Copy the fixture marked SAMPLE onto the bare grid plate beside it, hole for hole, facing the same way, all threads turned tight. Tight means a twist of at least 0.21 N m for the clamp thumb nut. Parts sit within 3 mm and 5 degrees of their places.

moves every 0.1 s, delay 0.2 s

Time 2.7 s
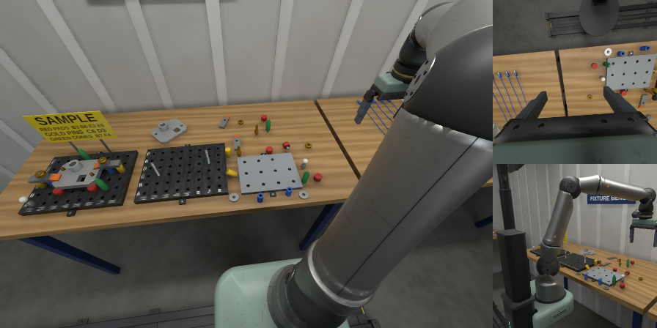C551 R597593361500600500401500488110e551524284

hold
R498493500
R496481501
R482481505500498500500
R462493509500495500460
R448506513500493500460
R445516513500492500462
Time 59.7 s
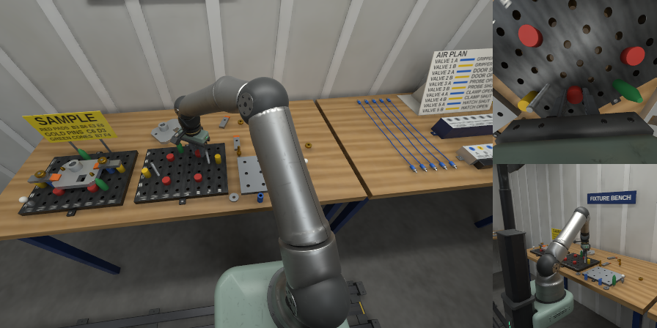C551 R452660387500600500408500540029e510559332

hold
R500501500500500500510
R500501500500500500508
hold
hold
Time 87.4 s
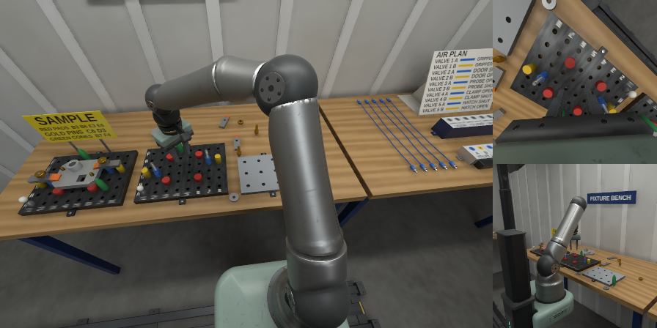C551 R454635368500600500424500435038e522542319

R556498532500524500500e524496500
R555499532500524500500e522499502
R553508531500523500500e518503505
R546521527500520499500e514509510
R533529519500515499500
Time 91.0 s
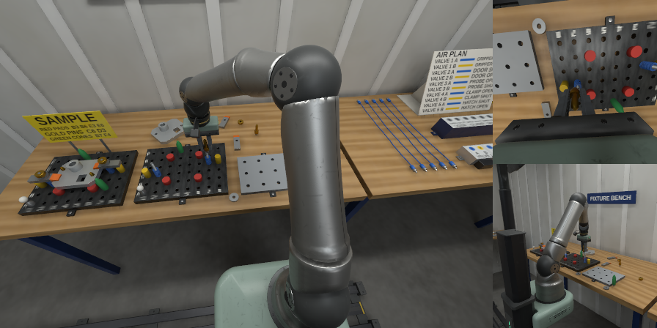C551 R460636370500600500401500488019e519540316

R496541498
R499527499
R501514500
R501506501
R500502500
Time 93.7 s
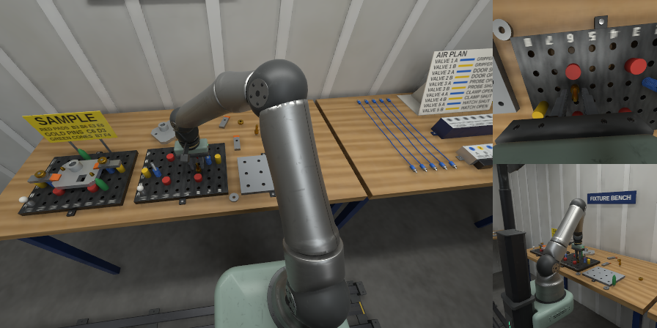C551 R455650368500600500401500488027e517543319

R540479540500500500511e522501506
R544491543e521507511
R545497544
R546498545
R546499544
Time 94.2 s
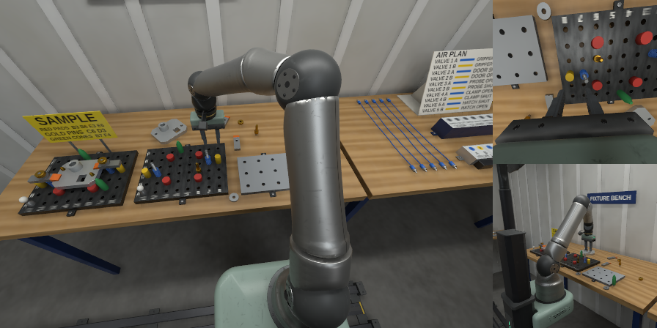C551 R474635387500600500401500488038e529544322

R546499545
R545499545
R545499544
R543507542500501500500
R537521537
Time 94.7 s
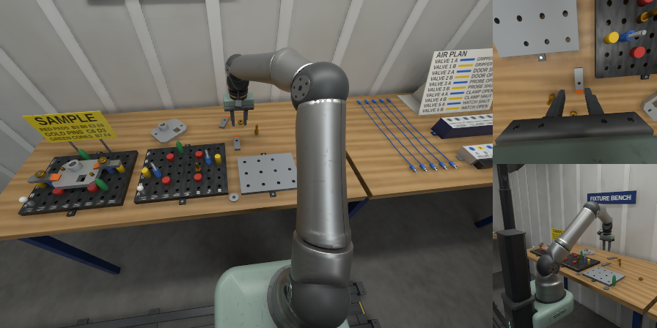C551 R502634414500600500401500488038e537555333

R526530526
R512530512e507520512
R503521503
R500511500
hold
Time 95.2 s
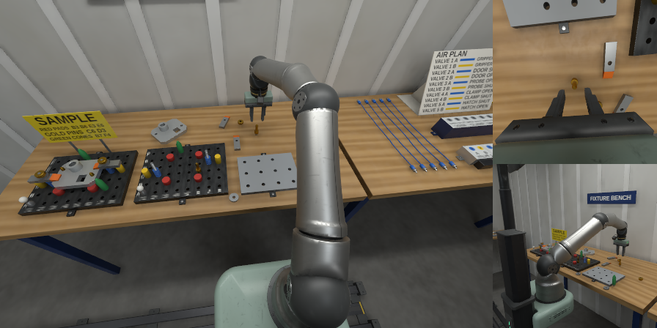C551 R514646425499600500401499489038e541568342

hold
hold
R500508501
R500517501500499499500
R500524500
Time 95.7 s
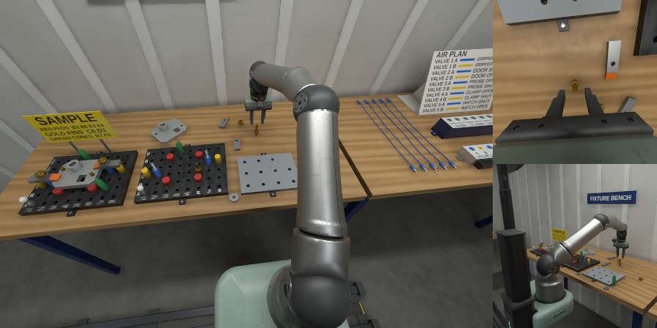C551 R514649426500600500401500489038e541569342

R500526499
R500523500
R499518500
R500510500
R500503500500500500462
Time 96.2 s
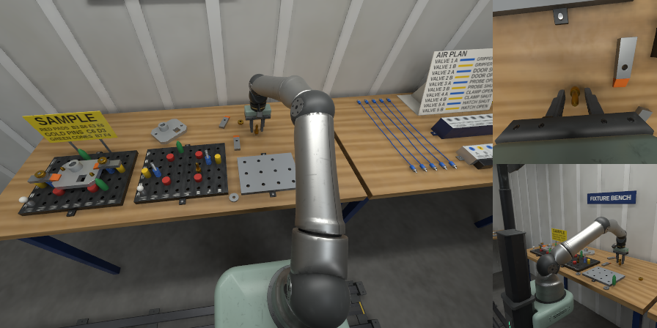C551 R514661426500600500401500488038e541573344

hold
R500500500
hold
R500498500
R499488499
R495475497
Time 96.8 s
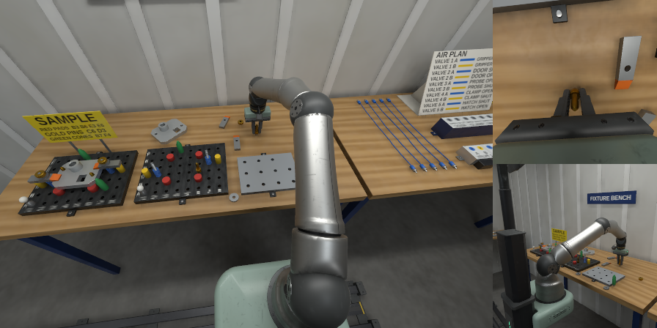C551 R514662426500600500401500488019e541574344

R481465489
R467465481
R455475474500500500500
R449488471
R446495469e480487490
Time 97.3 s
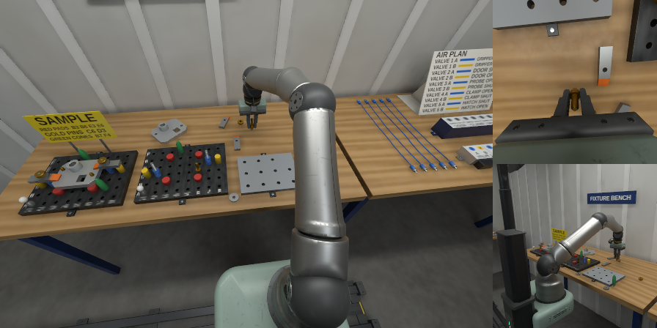C551 R504647420500600500401501488019e535562338

R446496469e480490491
R446496469
R445496469
R446497469
R446497469
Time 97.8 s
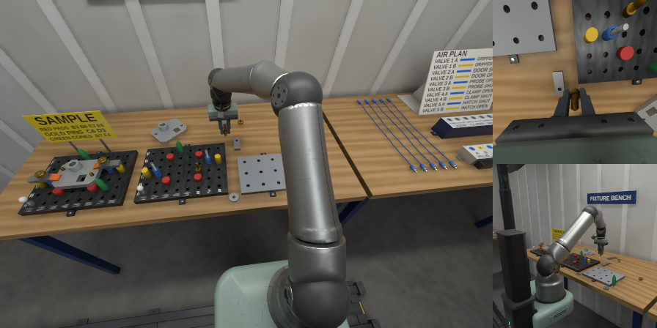C551 R473644402500600500401500488019e522556332

R445496469
R446496469
R446496469e472504493
R447499469e472507494
R453513473
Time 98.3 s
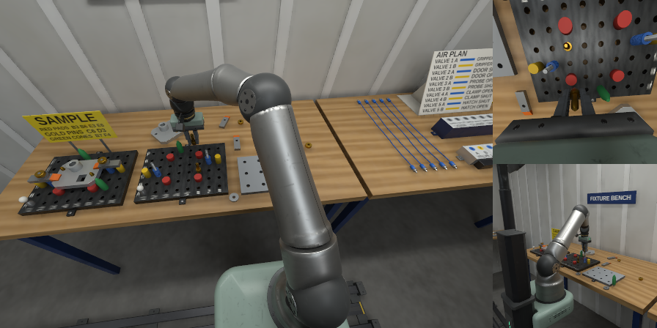C551 R440642383500600500401500488019e506556328

R461526478
R477529487
R492523495
R499514500
R500506500
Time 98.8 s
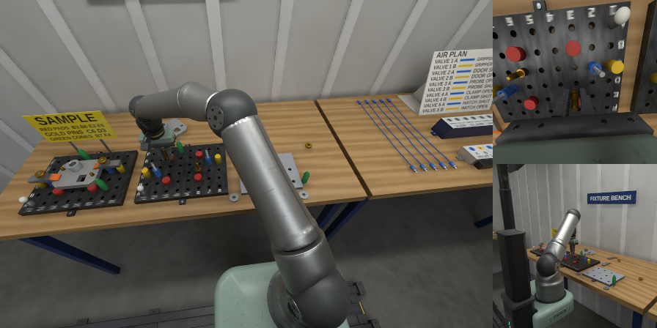C551 R423653373501600500401501488019e494563327

R500502499
R500501500
hold
hold
hold
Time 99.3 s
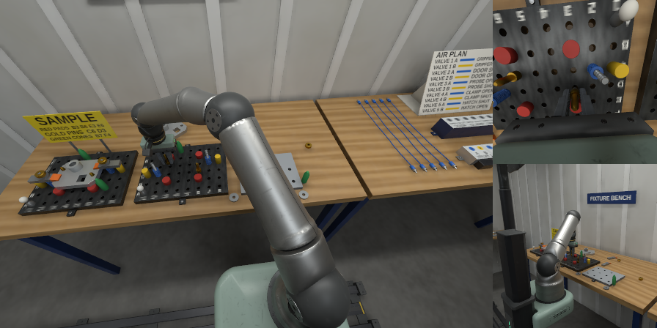C551 R423656373500600500401500488019e494564327

R500502499
R500506499
R500508499
R500508500
R500508500
R500508500
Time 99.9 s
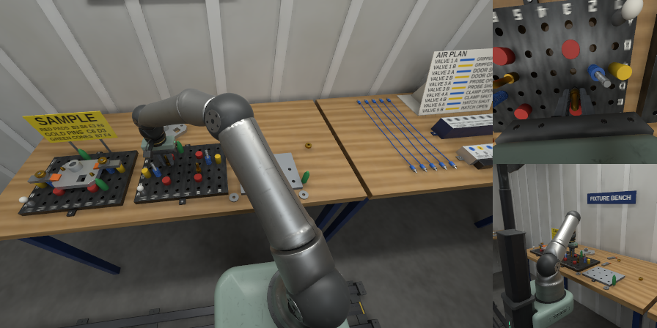C551 R423658373500600500401500488019e493565328

R500505500
hold
hold
R500501500500500500510
R500501500500500500508
hold
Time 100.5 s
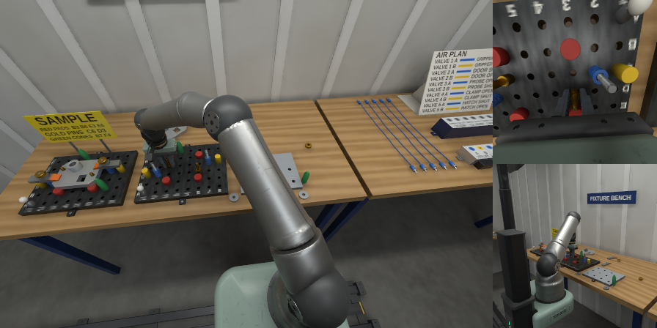C551 R423661373500600500401500488019e493566328

hold
R500493500
R500481500
R504466499
R509452499
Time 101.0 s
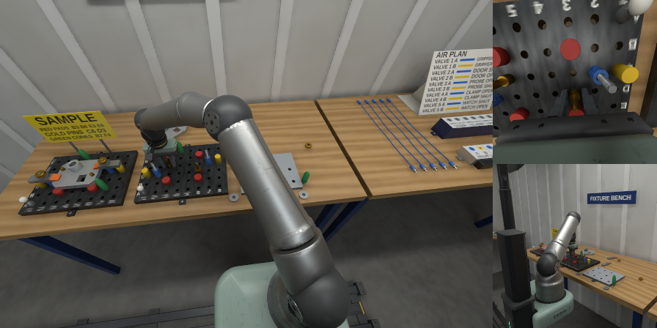C551 R423659373500600500401500488027e493564327

R523451497e525470489
R540462495
R553476494500500500513
R559488492
R562496492499500500500
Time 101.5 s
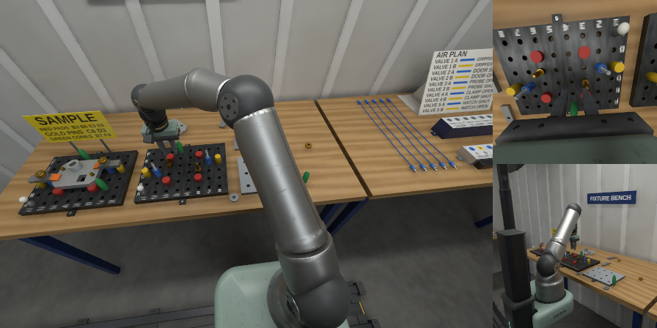C551 R436637371500600501401500488027e509547320

R562498493
R562498492
R562498492e533481477
R563498492e531483476
R562498492e526484474
